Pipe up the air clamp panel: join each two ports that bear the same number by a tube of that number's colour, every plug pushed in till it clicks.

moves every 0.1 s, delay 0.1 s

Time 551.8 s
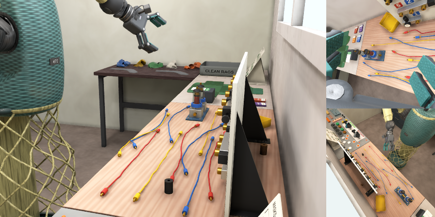C516 R497526580570556544476577441112e395425479

R482486528493507500500e504486525
R477487528491506500500e503484528
R473487527489506500500e501483530
R469488526488506501500e499483532
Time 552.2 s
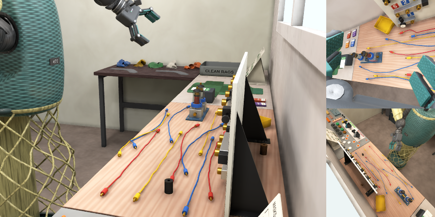C516 R490520592574560530467571438112e397419489

R465491524486505501500e498482535
R462493521485504501500e496482536
R461495518485503502500e495483535
R460497514485503503500e494485534
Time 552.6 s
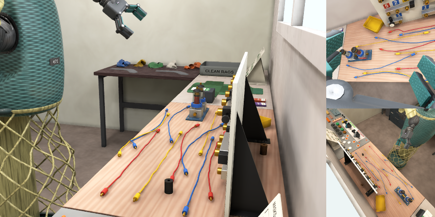C516 R476516602575565511461557428112e395411504

R460499511485503503500e495487533
R461500508485502503500e495489531
R462501505485502503500e495490529
R464501503486502503500e494492527
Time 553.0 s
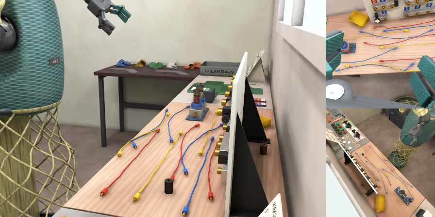C516 R457515608573568492456538419112e393405519

R467501501487502504500e495494524
R471500500488501504500e495494521
R474500499489501503500e496495519
R478501498490501502500e497497517
